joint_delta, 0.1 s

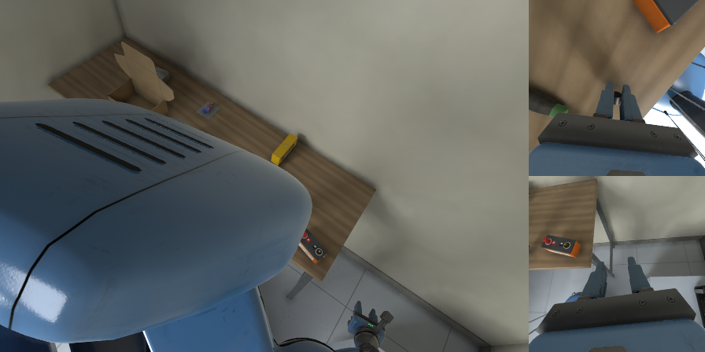R joints 22 -15 118 36 -74 127, 462 -234 186, 62 36 -70, 50 -87 0, 39. L joints 3 -6 93 3 -79 128, 429 221 26, 14 -5 -99, -75 -66 -8, 16. Torso joints 800. Base. Camera 16 -130 1251, 35 39 -86, 84 -53 10

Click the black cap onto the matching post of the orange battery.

L520400610591678499484 B500500500
